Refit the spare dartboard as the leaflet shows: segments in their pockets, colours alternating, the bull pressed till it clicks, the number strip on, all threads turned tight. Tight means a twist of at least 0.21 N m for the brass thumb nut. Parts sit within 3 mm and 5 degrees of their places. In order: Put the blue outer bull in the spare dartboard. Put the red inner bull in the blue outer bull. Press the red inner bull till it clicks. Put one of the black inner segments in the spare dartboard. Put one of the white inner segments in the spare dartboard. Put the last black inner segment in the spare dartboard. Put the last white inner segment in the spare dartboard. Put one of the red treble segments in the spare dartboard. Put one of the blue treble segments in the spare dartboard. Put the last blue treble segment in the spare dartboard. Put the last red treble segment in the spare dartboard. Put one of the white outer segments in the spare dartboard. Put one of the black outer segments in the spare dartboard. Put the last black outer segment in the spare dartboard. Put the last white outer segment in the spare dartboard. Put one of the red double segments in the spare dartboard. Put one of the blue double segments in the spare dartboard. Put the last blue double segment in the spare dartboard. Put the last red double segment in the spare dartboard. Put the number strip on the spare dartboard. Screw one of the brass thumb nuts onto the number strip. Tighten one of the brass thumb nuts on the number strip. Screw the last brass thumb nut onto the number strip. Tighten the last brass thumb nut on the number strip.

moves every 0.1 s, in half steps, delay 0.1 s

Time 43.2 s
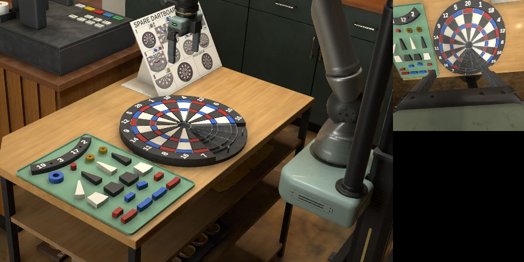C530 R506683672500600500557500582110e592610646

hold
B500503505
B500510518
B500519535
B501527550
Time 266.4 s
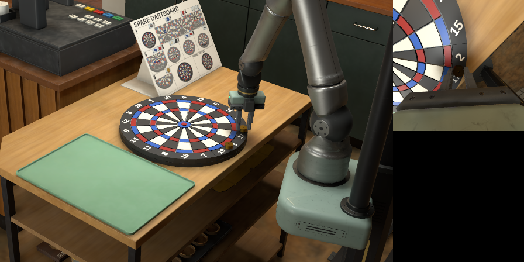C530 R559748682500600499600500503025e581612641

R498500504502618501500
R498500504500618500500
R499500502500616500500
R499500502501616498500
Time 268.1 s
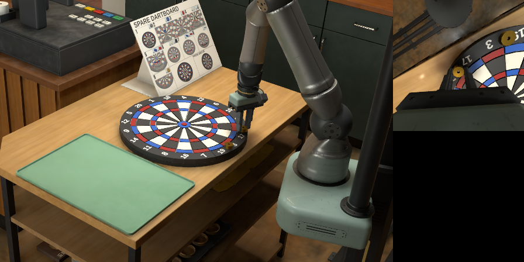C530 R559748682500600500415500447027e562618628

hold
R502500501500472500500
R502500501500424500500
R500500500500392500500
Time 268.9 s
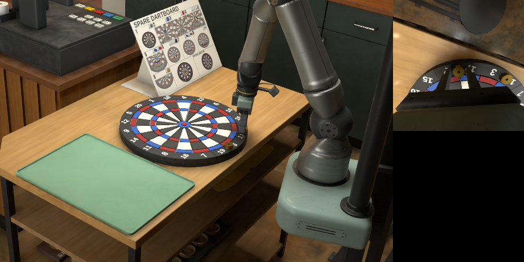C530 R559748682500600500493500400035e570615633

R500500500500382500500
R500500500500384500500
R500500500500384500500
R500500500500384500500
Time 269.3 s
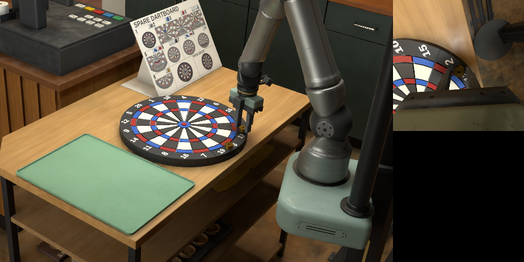C530 R559748682500600500574500432035e576613637

R500500500500384500500
R500500500500382500500
R500500500500382500500
R500500500500384500500
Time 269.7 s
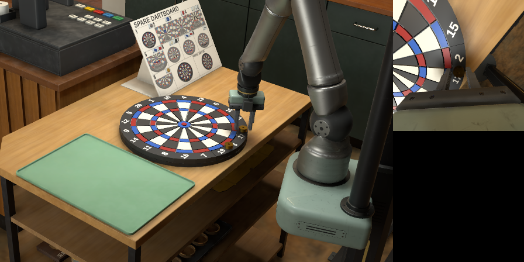C530 R559748682500600500599500515035e581612641

R500500500500384500500
R500500500498382499500
R500500500498382499500
R500500500500384500500
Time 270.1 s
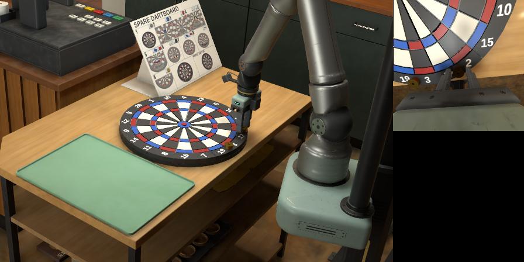C530 R559748682500600500550500587035e586612645

R501500498500384500500
R501500498500382500500
R500500500500382500500
R500500500500384500500
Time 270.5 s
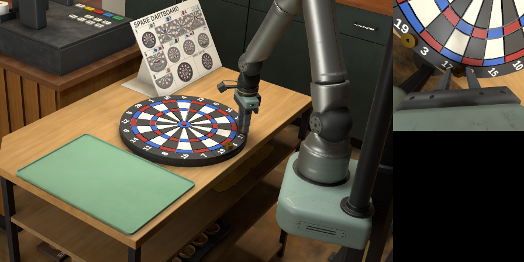C530 R559748682500600500463500593035e591612648

R499500502499384502500
R500500500499382502500
R500500500500382500500
R500500500500382500500
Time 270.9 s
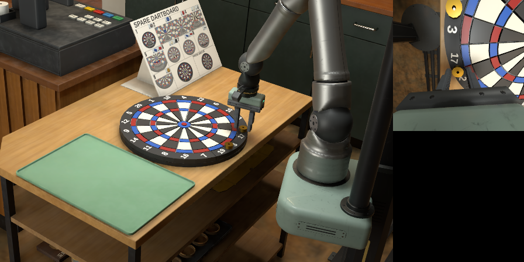C530 R559748682500600500404500529035e596613652

R500500500500382500500
R500500500500410500500e528508521
R500500500500458500500
R500500500499490502481
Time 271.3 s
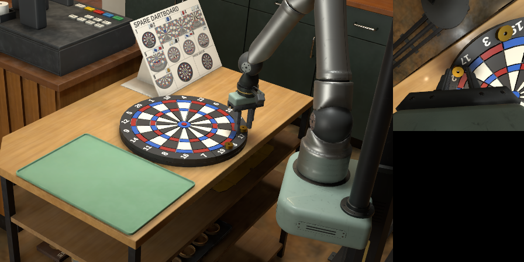C530 R559748682500600500413500450035e602614656

hold
R500500500500502500500
hold
R500500500500528500500
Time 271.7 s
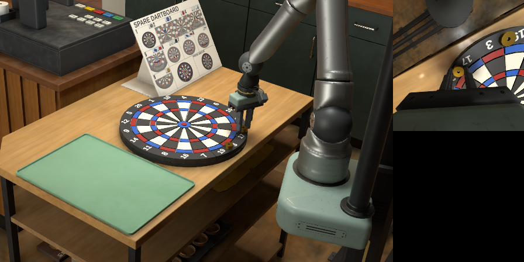C530 R559748682500600500416500446025e603615657

R500500500500574500500
R498500499500606500500
R498500499500616500500
R498500499500616500500
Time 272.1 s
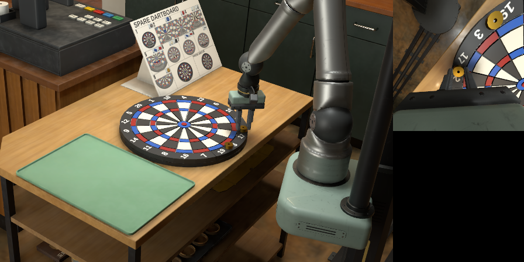C530 R559748682500600500400500491025e600614654

R498500499500616500500
R498500499500618500500
R498500499500618500500
R496500500500616500500
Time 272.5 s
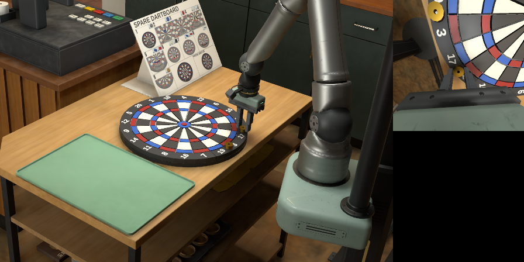C530 R559748682500600500430500572025e594613650

R496500500500616500500
R496500500500616500500
R496500500500618500500
R496500500500618500500
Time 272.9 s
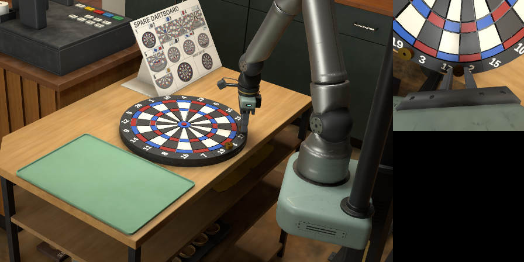C530 R559748682500600500512500599025e589612646

R497500503500616500500
R497500503502616501500
R497500503502616501500
R497500503502618501500
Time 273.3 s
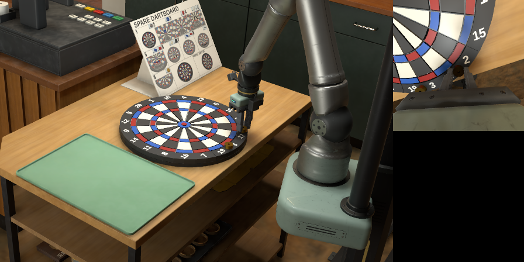C530 R559748682500600499585500553025e584612643

R497500503502618501500
R497500503500616500500
R498500504500616500500
R498500504502616501500
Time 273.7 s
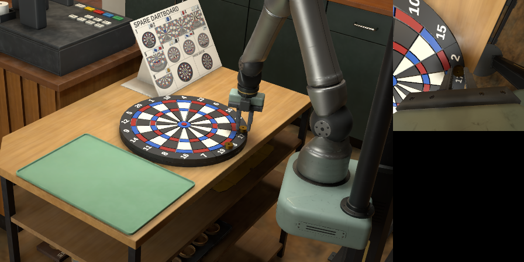C530 R559748682500600499595500468025e579613639

R499500502503618499500
R499500502501616498500
R499500502500616500500
R499500502500618500500
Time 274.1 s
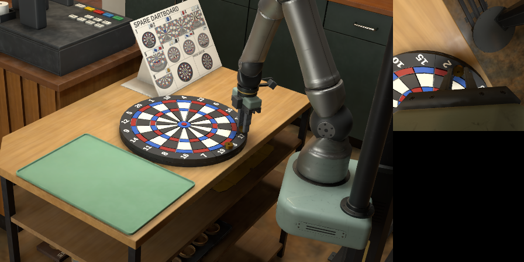C530 R559748682500600500535500406025e573614635

R499500502500616500500
R500500500500606500500
R500500500501592498500
R500500500501574498500
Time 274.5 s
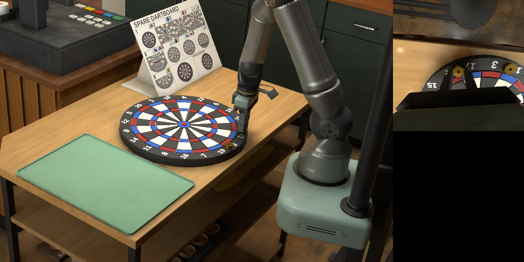C530 R559748682500600500451500413025e566616630

R500500500500558500500
R500500500500544500500
R500500500500532500500
R498500499500524500500
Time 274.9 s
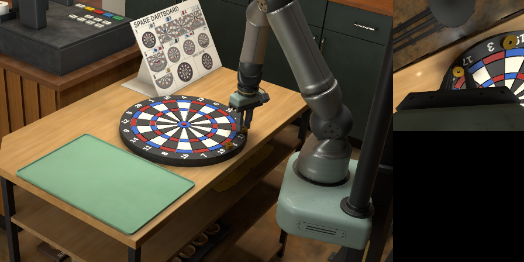C530 R559748682500600500418500443025e562618627

R498500499500518500500
R498500499500512500500
Re504498502
hold
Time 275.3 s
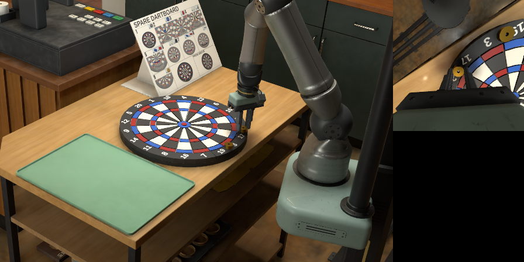C530 R559748682500600500411500454025e560619626

hold
R499500497500504500514
hold
hold
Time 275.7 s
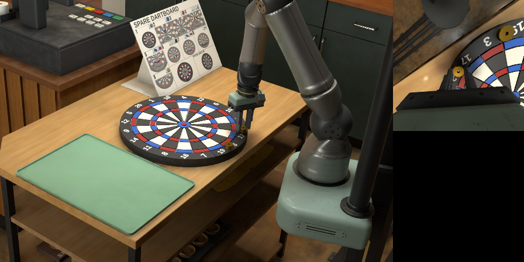C530 R559748682500600500411500454027e561618627

hold
R502498501
R502488501
R500474500500496500500
